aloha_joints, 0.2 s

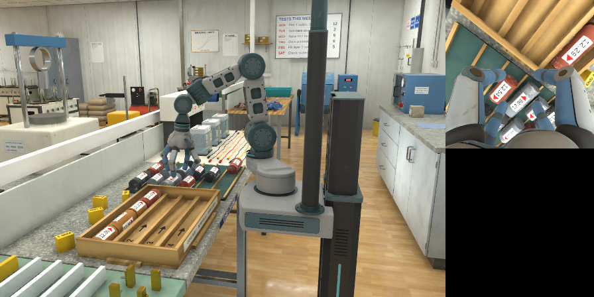R joints 62 -81 0 125 3 50 23, 442 -55 111, 10 0 -100, 99 -12 10, 78, tips 0 -48 157, 49 0 157, 0 49 157, -49 0 157. Torso joints 552. Base. Camera -46 1262 537, 22 -94 -24, -97 -23 -1
[1.080, -1.408, 0.008, 2.175, 0.046, 0.865, 0.407, 0.49, 0.000, -0.048, 0.157, 0.049, 0.000, 0.157, 0.000, 0.049, 0.157, -0.049, 0.000, 0.157, 0.552, 0.000, 0.000, 0.000]

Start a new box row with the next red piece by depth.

[1.164, -1.350, -0.044, 2.232, 0.031, 0.874, 0.601, 0.49, 0.000, -0.048, 0.157, 0.049, 0.000, 0.157, 0.000, 0.049, 0.157, -0.049, 0.000, 0.158, 0.552, 0.000, 0.000, 0.000]
